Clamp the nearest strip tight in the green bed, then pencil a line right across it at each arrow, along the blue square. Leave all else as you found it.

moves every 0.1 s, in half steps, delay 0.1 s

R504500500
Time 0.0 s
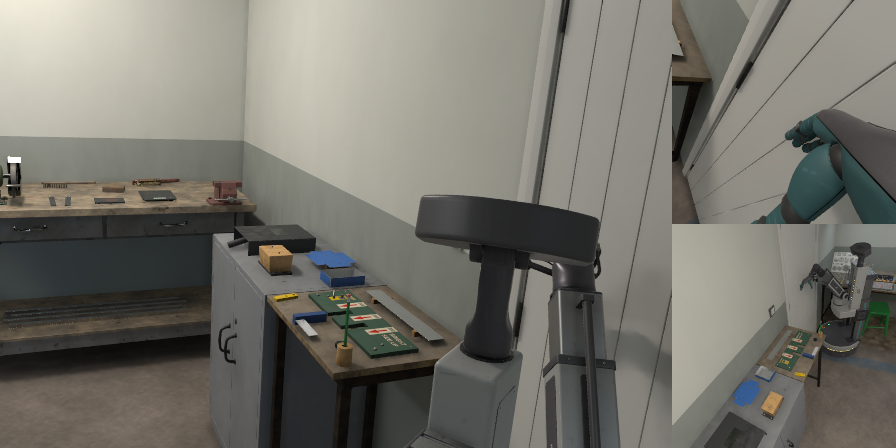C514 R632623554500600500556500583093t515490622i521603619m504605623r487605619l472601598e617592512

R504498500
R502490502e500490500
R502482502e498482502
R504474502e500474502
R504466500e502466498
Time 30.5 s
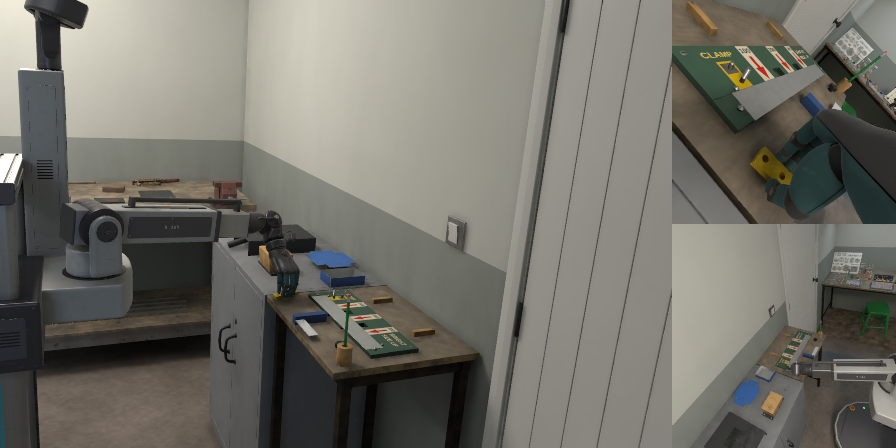C514 R479675725500600500560500420019t516530621i521564623m504563623r487560619l472560608e440623729

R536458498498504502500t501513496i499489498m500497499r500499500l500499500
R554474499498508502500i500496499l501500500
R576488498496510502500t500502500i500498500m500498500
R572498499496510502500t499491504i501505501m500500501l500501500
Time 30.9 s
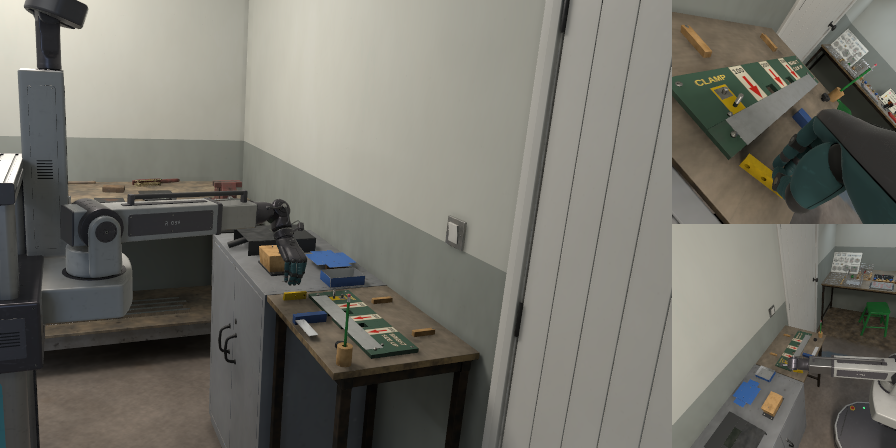C514 R486667725499600499558500418000t516543617i520556621m504558621r487558619l472559608e448616731

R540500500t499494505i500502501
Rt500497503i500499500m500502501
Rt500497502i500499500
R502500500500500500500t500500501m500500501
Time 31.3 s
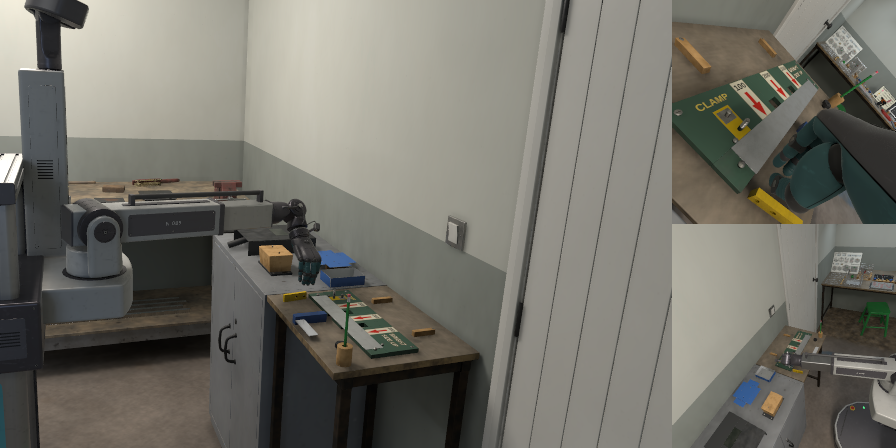C514 R495666725498600497554499416005t515537621i521558622m504558622r487558619l473560608e458616733

Rt500499500i500502500m500501500r500501500l500502500
R496502498t500496500i500505501m500504500r500504500l500505500
R486504499502502500500t500493500i500508501m500507500r500508500l500507500
R480506500t500490500i500510501m500510500r500509500l501506500
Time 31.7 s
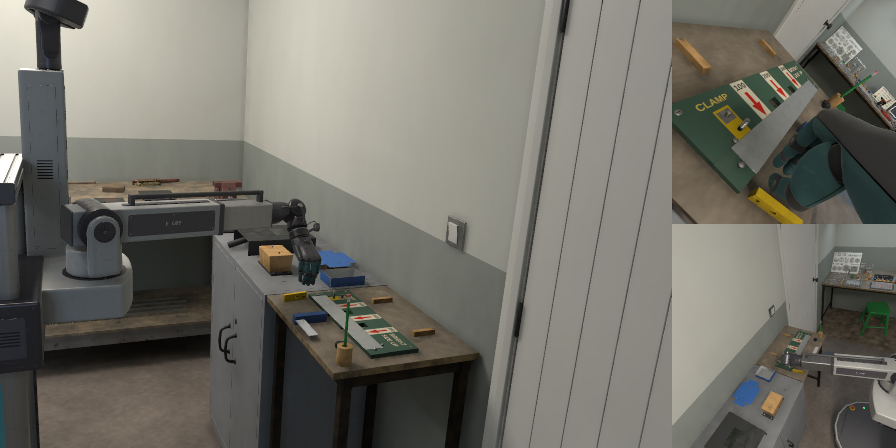C514 R495666725498600497554499416008t515536622i521559622m504560623r487559619l472562608e458616733

R478506500502502498500t500489500i500511500m500511500r500510500l500511500
R480506500502502498500t500490500i500509500m500509500r500509500
R480508500504502498500l499507499
R482512502t500497500
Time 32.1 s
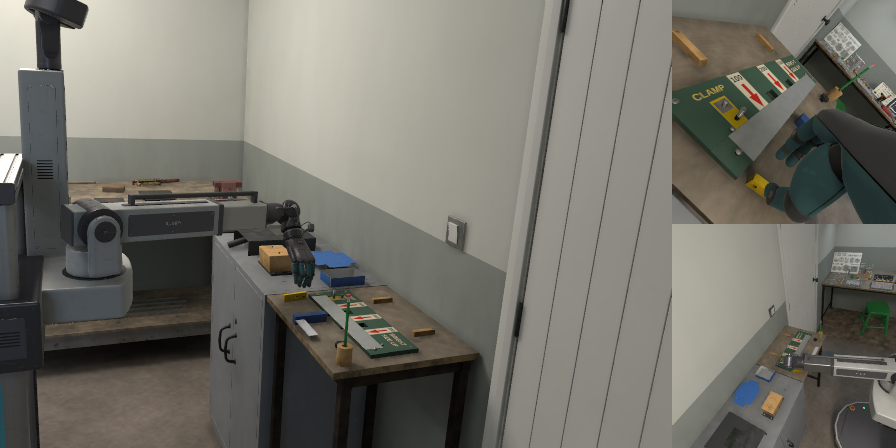C514 R490667725499600499553499415032t515524622i521571623m504572623r487571619l473573608e453617732

R484518502
R488524501
R492530499
R494530501
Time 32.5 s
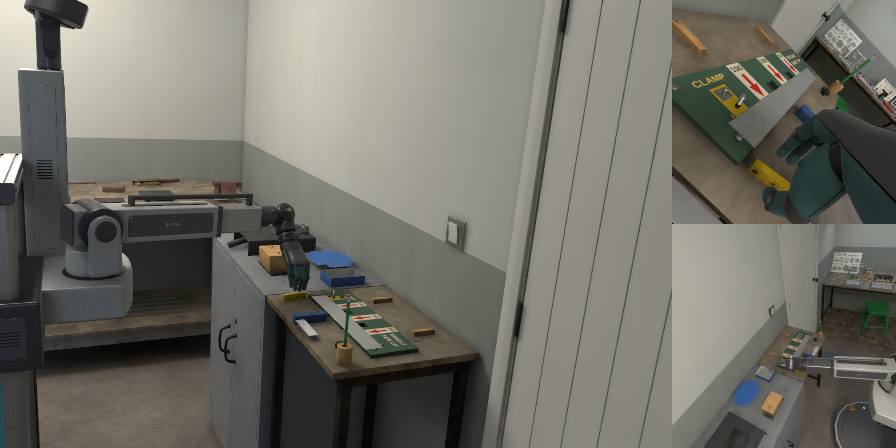C514 R486671726500600500552500415037t515521622i521574623m504574623r487574619l472576607e449620732

R492522505
R493512509
R493502513
R491496515
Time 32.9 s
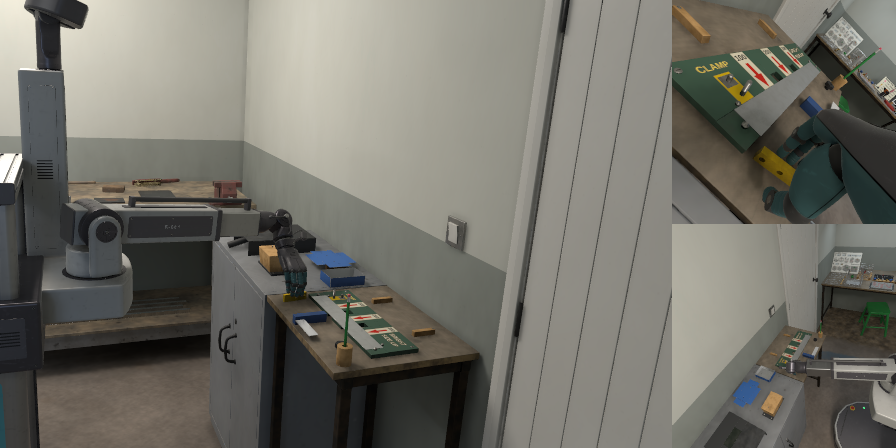C514 R485676727500600500552500415037t515521622i521574623m504574623r487574619l472576607e448624733

R491494513
R493492511
R495488511
R502478500500496500500
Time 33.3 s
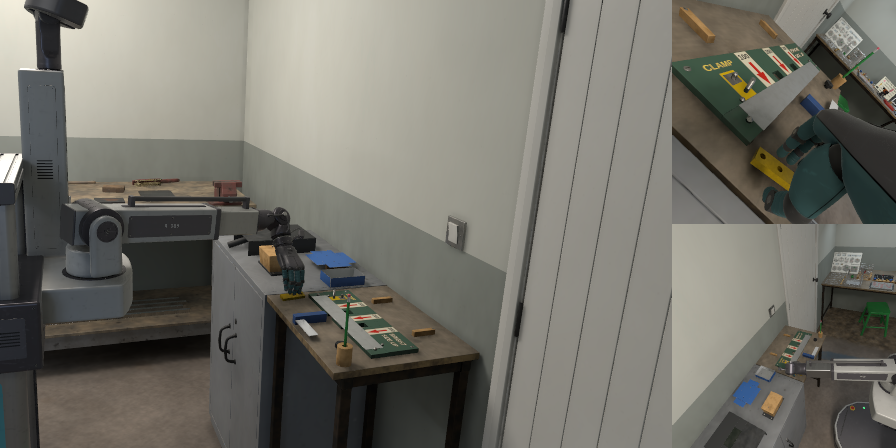C514 R483675730500600500552500415037t515521622i521574623m504574623r487574619l472576607e446623736

R511466487500494500500
R519466474
R523472466500498500500
R517484472
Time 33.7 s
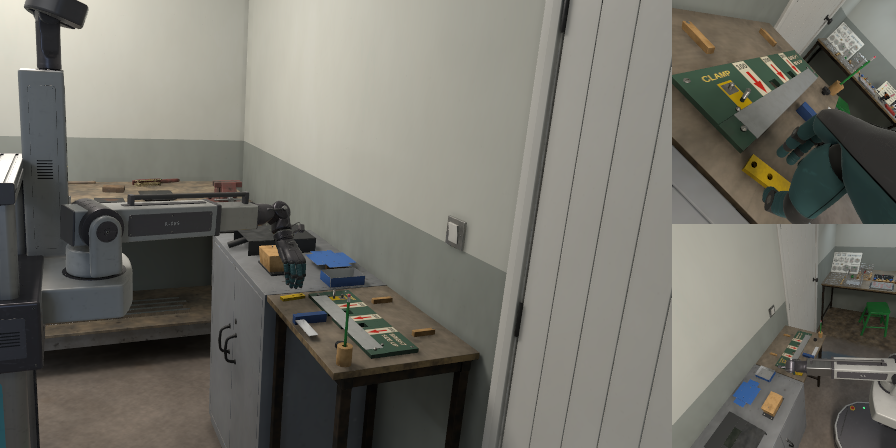C514 R484669728500600500554500416037t515521622i521574623m504574623r487574619l472576607e447618734

R509494487
hold
hold
hold
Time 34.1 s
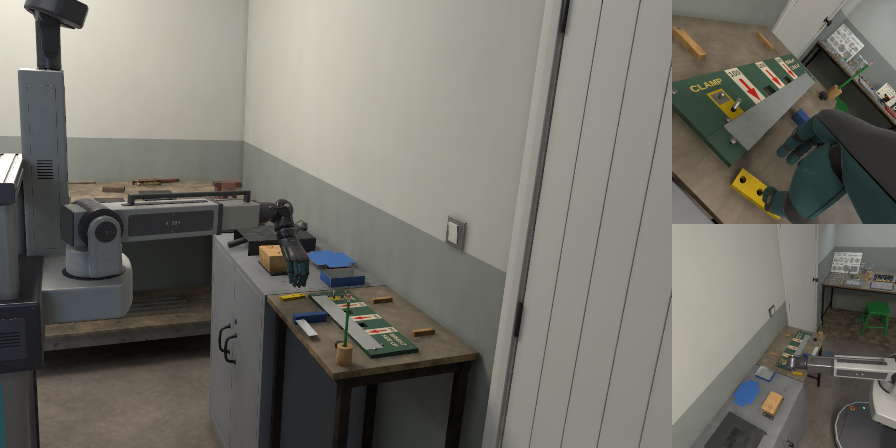C514 R486667725500600500555500416037t515521622i521574623m504574623r487574619l472576607e448616731

hold
hold
R502498500
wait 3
R496520504t500501500i500499500m500499500r500499500l500499500
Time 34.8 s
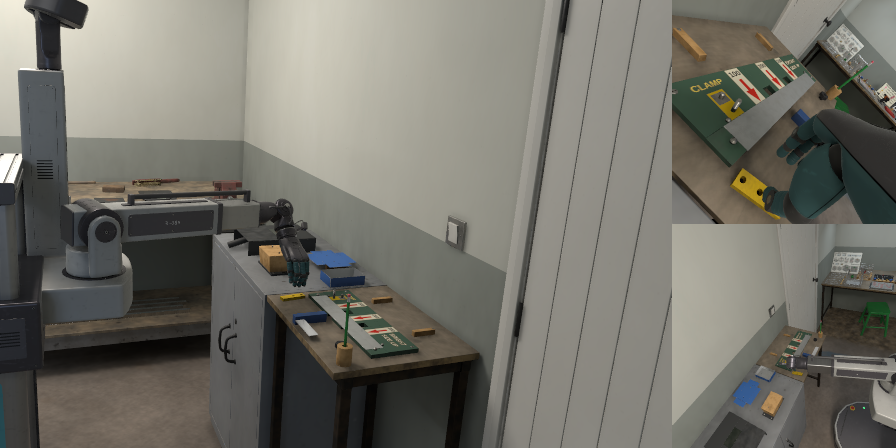C514 R486667725500600500555500416037t515521622i521574623m504574623r487574619l472576607e448616731

R493538509
R493546509502498500500
R496542504
R498536502
